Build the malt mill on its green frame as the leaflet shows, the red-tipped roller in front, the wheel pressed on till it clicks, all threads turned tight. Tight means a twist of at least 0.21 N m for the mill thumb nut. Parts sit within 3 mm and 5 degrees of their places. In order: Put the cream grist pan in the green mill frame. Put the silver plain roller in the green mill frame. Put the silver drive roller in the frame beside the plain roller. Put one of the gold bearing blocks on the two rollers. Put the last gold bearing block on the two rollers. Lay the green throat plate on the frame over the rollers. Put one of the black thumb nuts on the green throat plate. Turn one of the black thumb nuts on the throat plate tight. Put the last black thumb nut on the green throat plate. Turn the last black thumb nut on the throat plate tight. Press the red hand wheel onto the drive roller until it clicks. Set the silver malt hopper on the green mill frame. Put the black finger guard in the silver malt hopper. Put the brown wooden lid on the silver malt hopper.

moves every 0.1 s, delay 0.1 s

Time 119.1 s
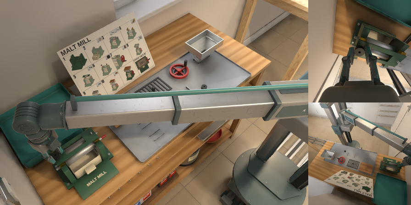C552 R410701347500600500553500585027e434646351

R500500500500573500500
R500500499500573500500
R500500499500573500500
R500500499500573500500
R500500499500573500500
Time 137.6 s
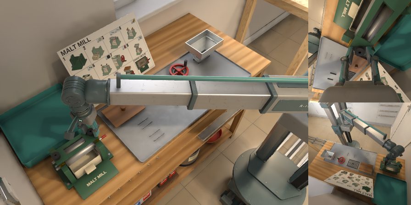C552 R437701371500600500401500517036e462647372

R500500500500421499500
R500500500500421500500
R500500500500421500500
R500500500500421500500
R500500500500422500500
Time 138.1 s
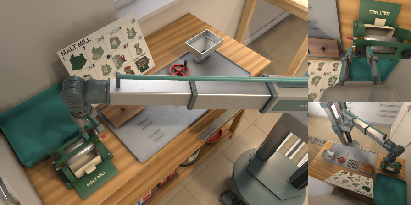C552 R437701371500600500442500418036e462647373

R500500500500422500500
R500500500500422500500
R500500500500421500500
R500500500500421500500
R500500500500421500500
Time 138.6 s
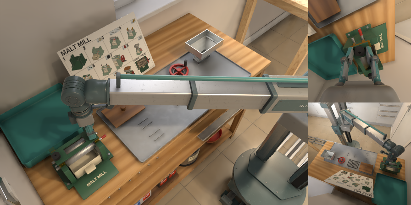C552 R437701371500600500548500412036e462647373

R500500500500421500500
R500500500500422500500
R500500500500422500500
R500500500500422500500
R500500500500421500500
